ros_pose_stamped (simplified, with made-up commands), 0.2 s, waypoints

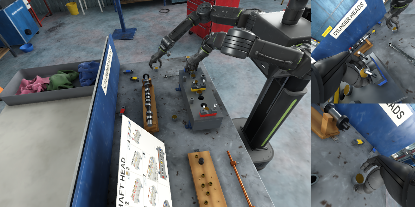R 650 -328 37, 0 0 -100, 100 1 0, 44, tips 13 11 104, 20 68 105, 5 67 105, -8 33 56, -18 32 50. L 445 -97 145, 0 0 -100, -100 -8 0, 23, tips 13 -21 105, 20 -56 105, 5 -57 105, -8 -36 47, -18 -35 42. Base. Camera 672 728 773, 1 -68 -73, -99 8 -9
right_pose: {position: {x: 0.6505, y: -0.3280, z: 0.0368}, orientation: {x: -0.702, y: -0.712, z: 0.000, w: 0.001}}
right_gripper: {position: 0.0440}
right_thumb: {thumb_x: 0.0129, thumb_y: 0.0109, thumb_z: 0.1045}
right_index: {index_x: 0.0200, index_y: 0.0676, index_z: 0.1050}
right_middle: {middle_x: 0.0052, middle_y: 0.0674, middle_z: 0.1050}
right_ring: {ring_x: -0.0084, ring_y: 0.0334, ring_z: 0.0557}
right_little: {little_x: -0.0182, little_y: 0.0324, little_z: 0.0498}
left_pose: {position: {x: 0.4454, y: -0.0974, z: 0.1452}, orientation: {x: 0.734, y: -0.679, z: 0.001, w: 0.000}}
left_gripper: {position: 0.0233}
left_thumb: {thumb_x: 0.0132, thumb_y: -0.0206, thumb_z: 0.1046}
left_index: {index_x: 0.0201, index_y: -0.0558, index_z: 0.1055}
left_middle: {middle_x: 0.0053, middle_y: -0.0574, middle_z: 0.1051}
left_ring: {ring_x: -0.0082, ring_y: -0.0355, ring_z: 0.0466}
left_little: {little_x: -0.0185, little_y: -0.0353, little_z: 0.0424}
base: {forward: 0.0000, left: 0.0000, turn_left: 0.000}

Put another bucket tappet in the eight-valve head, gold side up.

right_pose: {position: {x: 0.6497, y: -0.3293, z: 0.0251}, orientation: {x: -0.705, y: -0.709, z: 0.000, w: 0.001}}
right_gripper: {position: 0.0376}
right_thumb: {thumb_x: 0.0129, thumb_y: 0.0149, thumb_z: 0.1045}
right_index: {index_x: 0.0200, index_y: 0.0636, index_z: 0.1050}
right_middle: {middle_x: 0.0052, middle_y: 0.0634, middle_z: 0.1050}
right_little: {little_x: -0.0180, little_y: 0.0325, little_z: 0.0499}
left_pose: {position: {x: 0.4451, y: -0.0982, z: 0.1359}, orientation: {x: 0.733, y: -0.681, z: 0.001, w: 0.000}}
left_gripper: {position: 0.0088}
left_thumb: {thumb_x: 0.0147, thumb_y: -0.0397, thumb_z: 0.0994}
left_index: {index_x: 0.0191, index_y: -0.0471, index_z: 0.1022}
left_middle: {middle_x: 0.0051, middle_y: -0.0485, middle_z: 0.1018}
left_ring: {ring_x: -0.0082, ring_y: -0.0357, ring_z: 0.0465}
left_little: {little_x: -0.0182, little_y: -0.0353, little_z: 0.0424}
